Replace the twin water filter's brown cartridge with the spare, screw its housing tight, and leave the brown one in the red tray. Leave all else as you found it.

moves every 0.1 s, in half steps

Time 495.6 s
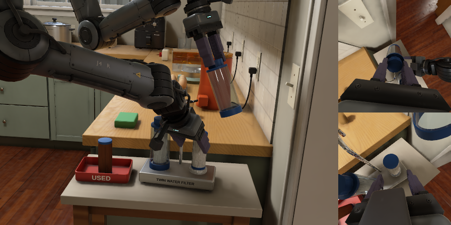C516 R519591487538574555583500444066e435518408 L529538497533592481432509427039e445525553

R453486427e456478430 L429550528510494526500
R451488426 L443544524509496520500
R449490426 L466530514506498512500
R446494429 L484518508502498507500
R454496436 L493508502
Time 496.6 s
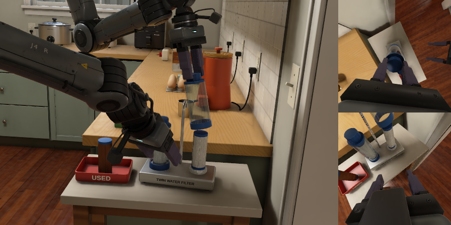C516 R500587460537574556583500444066e415506383 L518547501521597487434504425039e440527558

hold
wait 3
L499498507 B500497500
L502500514 B500494500
L501500518 B500491500
L500500523 B500488500
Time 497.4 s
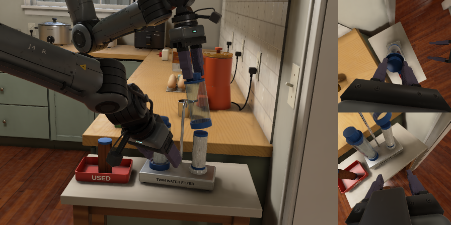C516 R499587457537574556583500444066e415506381 L518546502521597487434504425039e439528556

L502500527 B500487500
L503500528 B500486500
L503500528 B500487500
L501500524 B500488500
L501500521 B500490500
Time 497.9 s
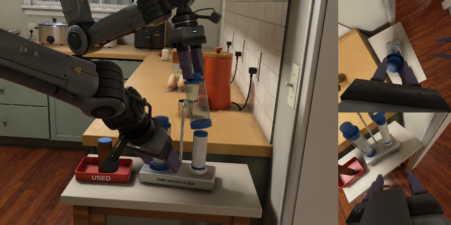C516 R499587450537574556583500444066e415506374 L518547502521597487434504425039e436529551

L502500517 B500492500
B500495500
L500498503
hold
hold
